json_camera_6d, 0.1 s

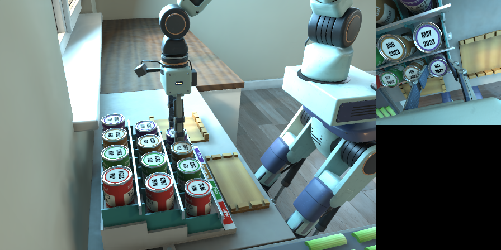R -31 17 837, 0 88 47, -22 -46 86, 60. Base. Camera 1299, 0 -88 -48
{"arm": {"position": [-0.031, 0.017, 0.837], "rotation": [-0.975, 0.105, -0.195, -0.222, -0.462, 0.859], "gripper": 0.060}, "base": [0.000, 0.000, 0.000]}

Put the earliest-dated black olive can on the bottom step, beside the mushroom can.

{"arm": {"position": [-0.030, 0.014, 0.835], "rotation": [-0.975, 0.106, -0.196, -0.223, -0.461, 0.859], "gripper": 0.060}, "base": [0.000, 0.000, 0.000]}
